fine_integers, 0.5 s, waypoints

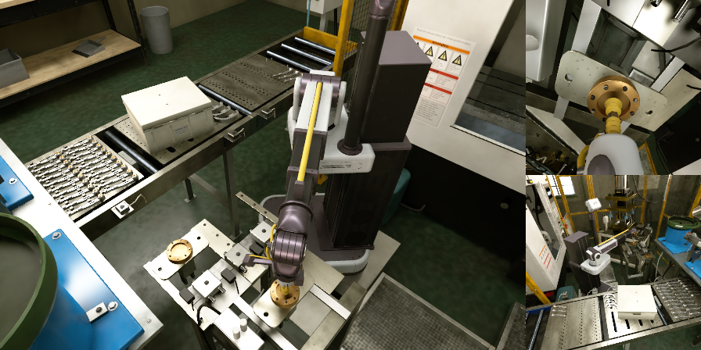R 232 685 104, 0 0 -100, -7 -100 0, 0. Camera 302 1089 928, -3 -71 -71, -100 4 0
23237,68458,10377,31351,-1095,53,0

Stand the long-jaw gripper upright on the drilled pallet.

23508,68338,31253,31366,-1088,58,0
